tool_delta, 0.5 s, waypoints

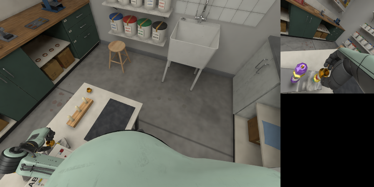R -517 734 167, -1 100 0, -28 0 96, 37, tips 19 28 148, 31 84 150, 8 84 150, -14 48 77. Base. Camera 878, 0 83 56, 100 0 0

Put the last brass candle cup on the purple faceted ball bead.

R500500489500499499499t500500500i499501500m500500500r500500503 B500500500
